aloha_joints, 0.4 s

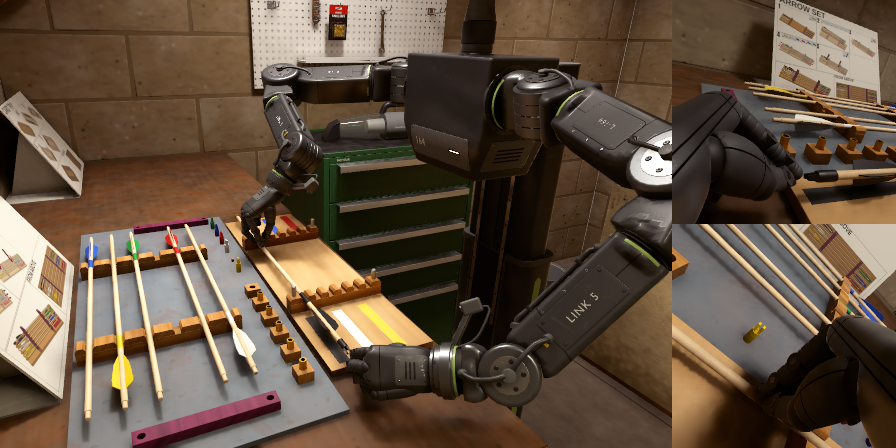R joints 89 35 -113 117 39 -71 98, 489 -83 48, 1 -1 -100, 100 0 1, 0, tips 12 33 104, 21 38 104, 5 40 102, -9 35 51, -18 34 46. L joints 74 76 -120 87 40 42 91, 479 331 42, 16 -87 -46, -97 -4 -26, 0, tips 8 -39 103, 15 -39 104, 6 -38 55, -8 -36 49, -18 -34 44. Torso joints 782. Base. Camera 738 811 445, -40 -84 -36, -91 42 1
[1.284, 1.331, -2.099, 1.521, 0.704, 0.742, 1.595, 0.00, 0.008, -0.039, 0.103, 0.015, -0.039, 0.104, 0.006, -0.038, 0.055, -0.008, -0.036, 0.049, -0.018, -0.034, 0.044, 1.561, 0.613, -1.965, 2.047, 0.678, -1.236, 1.707, 0.00, 0.012, 0.033, 0.104, 0.021, 0.038, 0.104, 0.005, 0.040, 0.102, -0.009, 0.035, 0.051, -0.018, 0.034, 0.046, 0.782, 0.000, 0.000, 0.000]

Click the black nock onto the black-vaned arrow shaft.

[1.493, 1.399, -2.078, 1.726, 0.494, 0.387, 1.757, 0.10, 0.013, -0.025, 0.105, 0.012, -0.055, 0.106, 0.006, -0.037, 0.062, -0.008, -0.034, 0.055, -0.017, -0.033, 0.049, 1.598, 0.630, -1.934, 2.059, 0.733, -1.244, 1.670, 0.01, 0.012, 0.031, 0.104, 0.021, 0.046, 0.105, 0.005, 0.049, 0.105, -0.009, 0.034, 0.054, -0.017, 0.033, 0.048, 0.781, 0.000, 0.000, 0.001]
